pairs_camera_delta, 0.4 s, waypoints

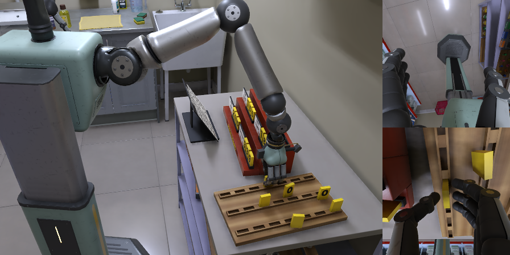R 277 174 1176, 1 82 57, 26 55 -79, 20, tips 0 -20 145, 23 18 147, 0 18 147, -23 18 147. L -553 -364 1319, 0 82 57, 100 5 -8, 126, tips 0 76 145, 23 -74 147, 0 -74 147, -23 -74 147. Base. Camera 890, 0 -82 -57

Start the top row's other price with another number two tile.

R: position x=+0 y=+0 z=+0 grip=-20 thumb thumb_x=+0 thumb_y=+5 thumb_z=+0 index index_x=+0 index_y=+1 index_z=+0 middle middle_x=+0 middle_y=-12 middle_z=+0 ring ring_x=+0 ring_y=+1 ring_z=+0 | L: position x=+0 y=+0 z=+0 rotation rx=+0.1 ry=+0.0 rz=+0.0
